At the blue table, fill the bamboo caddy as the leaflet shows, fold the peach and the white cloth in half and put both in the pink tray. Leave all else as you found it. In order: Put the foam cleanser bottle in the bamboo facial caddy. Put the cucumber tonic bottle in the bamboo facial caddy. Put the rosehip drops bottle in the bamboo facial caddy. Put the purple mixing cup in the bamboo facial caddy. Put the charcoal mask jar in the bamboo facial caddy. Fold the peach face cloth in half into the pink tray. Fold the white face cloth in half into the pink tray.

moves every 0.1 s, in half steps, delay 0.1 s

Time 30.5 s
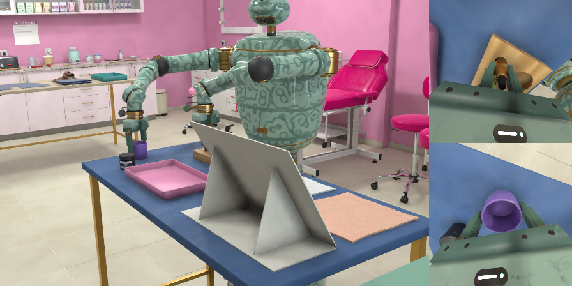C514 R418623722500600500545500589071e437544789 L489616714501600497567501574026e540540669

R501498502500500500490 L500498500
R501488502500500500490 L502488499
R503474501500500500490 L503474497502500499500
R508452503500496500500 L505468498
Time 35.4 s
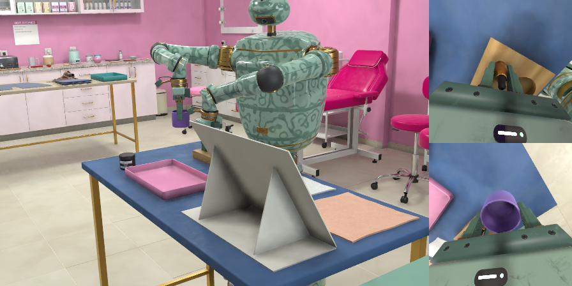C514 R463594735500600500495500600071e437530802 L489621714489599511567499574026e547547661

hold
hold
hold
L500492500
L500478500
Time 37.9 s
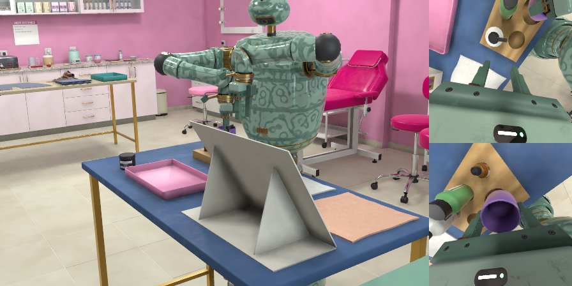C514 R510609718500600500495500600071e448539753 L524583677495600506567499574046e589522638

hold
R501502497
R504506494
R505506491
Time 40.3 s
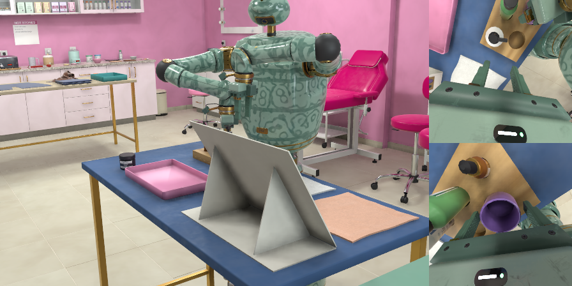C514 R511620716500600499495501600094e449546751 L523583677495600506567499574046e589522638

R495442509
R486422517
R466418531501498502500
R447426539
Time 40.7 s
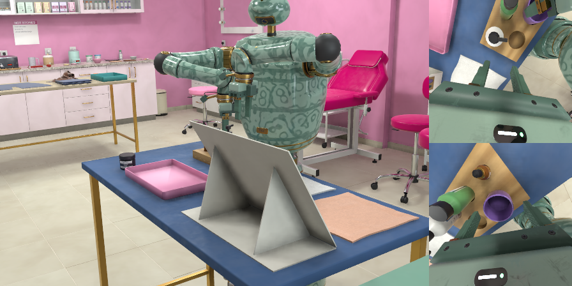C514 R508606719500600499494501600094e447538754 L524583677495600506567499574046e589522638

R423444528502496504500
R400466507501492506500
R386484485501492506500
R379496469501492508500
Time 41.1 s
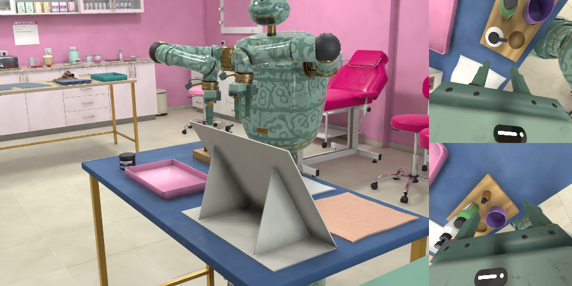C514 R490596722496600498490501599094e441528770 L523583677495600506567499574046e589522638

R376504459501490508500
R378510452500490509500
R380518446498490510500
R383526443498490510500
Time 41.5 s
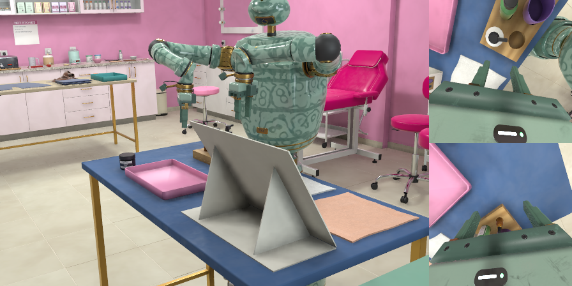C514 R464597713491600498483500599094e439526778 L524583677495600505567499574046e589522638

R383530438500492509500
R384532436498492510500
R387532439498490510500
R388532440498490510500
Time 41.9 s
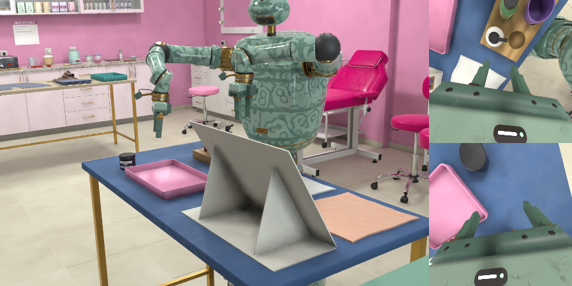C514 R440604700486599497477500597094e440529773 L523583677495600505567499574046e589522638

R393530442498492510500
R405526448497492508500
R428518462497494508500
R454512476498496505500
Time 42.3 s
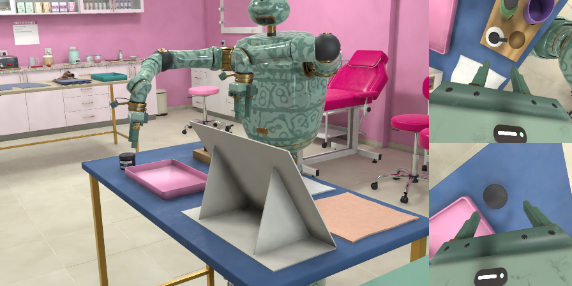C514 R419610688482598495471499596094e444536761 L523583677495600505567499574046e589522638

R475506489
hold
R497500499499500503500
R500500500
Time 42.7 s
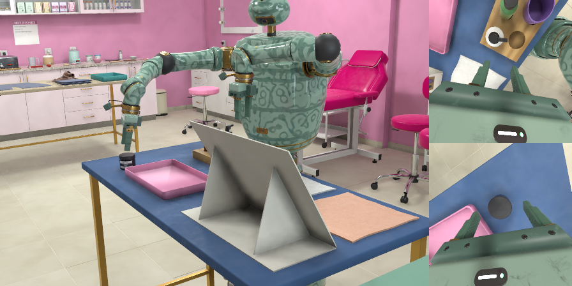C514 R414611686481598494470500595094e446539756 L523583677495600505567499574046e589522638

R500504500
R500522500
R501542497
R503554497498498501500
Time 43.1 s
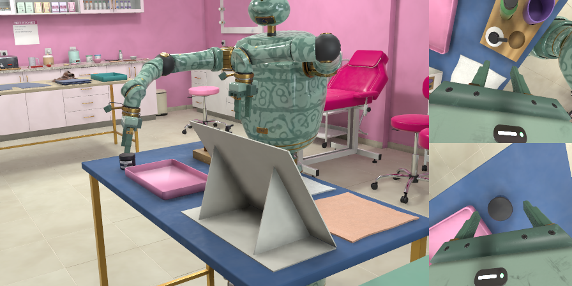C514 R414615685480598494470499595094e446540756 L524583677495600505567499574046e589522638

R503550497
R503532497
R502514499500500500460
R500504500500500500460
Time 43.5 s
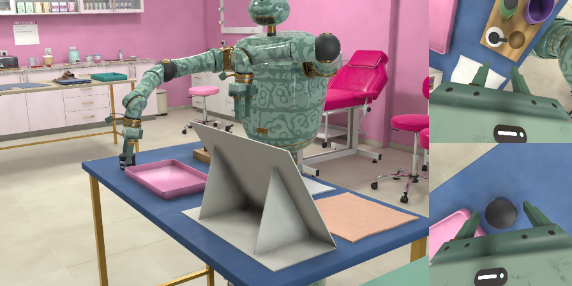C514 R414624685480598493469500595089e447546754 L523583677495600506567499574046e589522638

R501500502500500500460
R500498500501500502490
R500496500501500502490 L502500499
R500486500500500500490 L509500491
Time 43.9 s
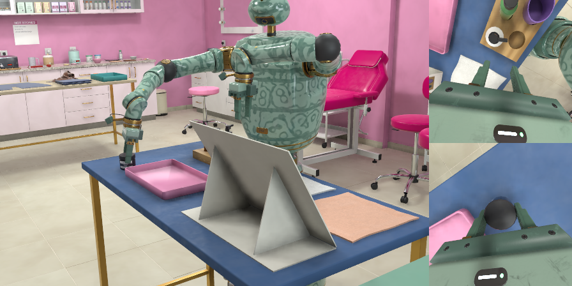C514 R414624685479598494469500595059e448546754 L523583677495600506567499574046e589522638

R503470501 L522498479
R513448505 L540498462497500499500
R528430509498502501500 L555498447497500497500
R556428517500504500500 L561500440497500497500
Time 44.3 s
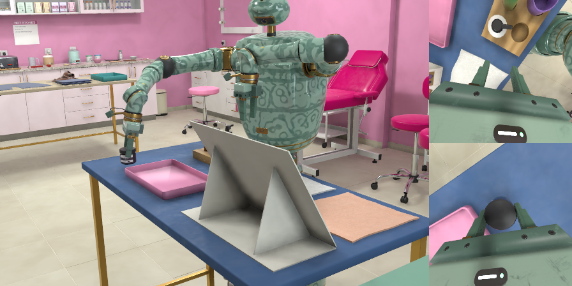C514 R416616685479598493469500595059e446542755 L529583671495600504567500574046e595522637

R580432523500506500500 L558500443498500496500
R601438530502508499500 L546500455498500496500
R614442535502508499500e491460530 L531498471
R617444537502508499500e496464521 L514500487
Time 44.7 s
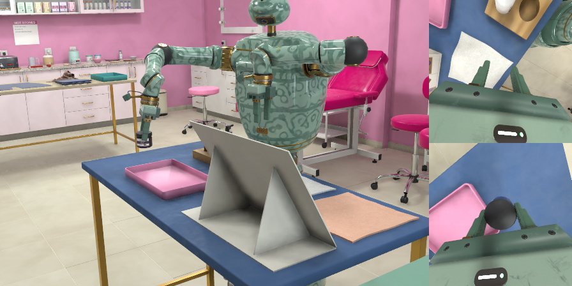C514 R434602690479597494473500596059e443530763 L540583660497600503567500574046e610525636

R617446536499510498500e503458512 L505500498
R618446533499510498500e510458498
R620444534502508499500
R620448534502508499500
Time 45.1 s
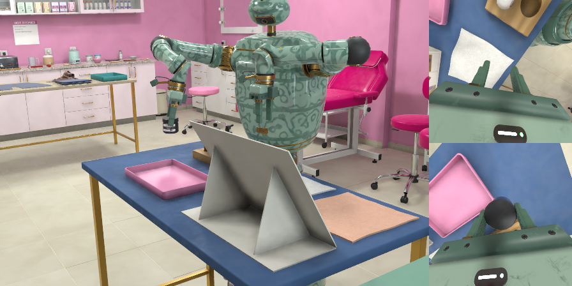C514 R459591697478597495479501598059e443522766 L541583659498600503567499574046e612525637

R621454531501508497500
R624466528501508497500
R628478522500508500500
R633490518500510500500
